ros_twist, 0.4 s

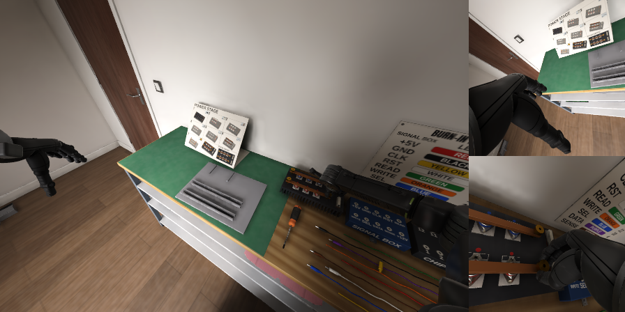R 496 -486 80, 1 0 -100, 32 -95 0, 13, tips 11 26 104, 20 52 105, 5 52 104, -8 35 47, -18 35 43. L 424 330 405, 0 0 -100, -100 0 0, 81, tips 13 10 103, 18 -89 104, 3 -90 105, -11 -90 102, -24 -88 86. Base. Camera 136 -13 663, 75 -10 -65, -13 -99 0

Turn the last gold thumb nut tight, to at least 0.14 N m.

right_twist: {linear: {x: 0.000, y: 0.000, z: -0.002}, angular: {x: 0.01, y: 0.00, z: 0.65}}
right_gripper: {position: 0.015}
right_thumb: {thumb_x: -0.010, thumb_y: -0.028, thumb_z: 0.008}
right_index: {index_x: 0.003, index_y: 0.019, index_z: 0.005}
right_middle: {middle_x: -0.002, middle_y: 0.018, middle_z: 0.006}
right_ring: {ring_x: 0.000, ring_y: 0.000, ring_z: 0.000}
right_little: {little_x: 0.000, little_y: 0.000, little_z: 0.000}
left_twist: {linear: {x: 0.000, y: 0.000, z: 0.000}, angular: {x: 0.00, y: 0.00, z: 0.00}}
left_gripper: {position: 0.081}
left_thumb: {thumb_x: 0.000, thumb_y: 0.000, thumb_z: 0.000}
left_index: {index_x: 0.000, index_y: 0.000, index_z: 0.000}
left_middle: {middle_x: 0.000, middle_y: 0.000, middle_z: 0.000}
left_ring: {ring_x: 0.000, ring_y: 0.000, ring_z: 0.000}
left_little: {little_x: 0.000, little_y: 0.000, little_z: 0.000}
cmd_vel: {linear: {x: 0.000, y: 0.000}, angular: {z: 0.000}}
